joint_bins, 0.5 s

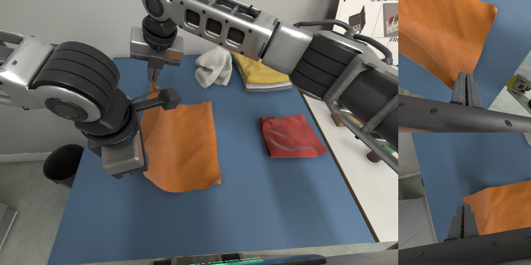R joints 75 3 -72 66 67 -79 -121, 543 79 208, 20 29 -94, 4 -96 -28, 2. L joints 99 36 -104 136 82 -77 -158, 295 87 207, 11 -5 -99, -98 -19 -9, 2. Torso joints 443. Base. Head -5 55. Camera 112 -6 546, 57 -5 -82, -9 -100 0

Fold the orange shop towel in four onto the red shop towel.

124 137 130 132 131 129 121 12 125 112 128 121 127 125 137 0 128 128 128 128 128 128
